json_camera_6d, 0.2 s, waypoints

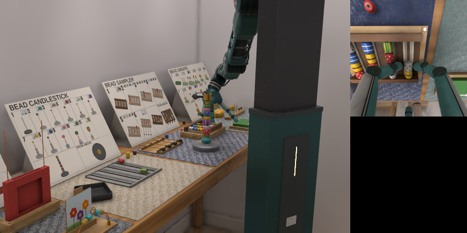R 180 27 2152, 6 98 19, 86 -15 49, 91, tips 0 -25 152, 19 11 153, -100 58 134. Base. Camera 560, 1 -97 -23
{"arm": {"position": [0.180, 0.027, 2.152], "rotation": [-0.511, -0.137, 0.849, 0.858, -0.148, 0.492], "gripper": 0.091, "thumb": [0.000, -0.025, 0.152], "index": [0.019, 0.011, 0.153], "middle": [-0.100, 0.058, 0.134]}, "base": [0.000, 0.000, 0.000]}

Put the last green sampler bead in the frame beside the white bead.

{"arm": {"position": [0.179, 0.026, 2.152], "rotation": [-0.522, -0.141, 0.841, 0.851, -0.148, 0.503], "gripper": 0.092, "thumb": [0.000, -0.024, 0.152], "index": [0.020, 0.012, 0.153], "middle": [-0.100, 0.058, 0.133]}, "base": [0.001, 0.000, 0.000]}
